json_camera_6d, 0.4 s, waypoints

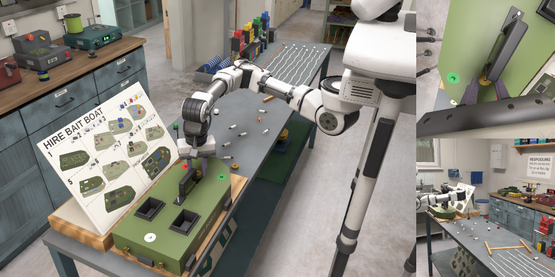R -34 107 1099, 1 83 55, -98 11 -15, 32. Base. Camera 790, -2 -84 -55
{"arm": {"position": [-0.034, 0.107, 1.099], "rotation": [0.188, 0.538, -0.822, -0.982, 0.114, -0.150], "gripper": 0.032}, "base": [0.000, 0.000, 0.000]}

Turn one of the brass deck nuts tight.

{"arm": {"position": [-0.032, 0.107, 1.099], "rotation": [-0.331, 0.525, -0.784, -0.944, -0.170, 0.284], "gripper": 0.024}, "base": [0.000, 0.000, 0.000]}
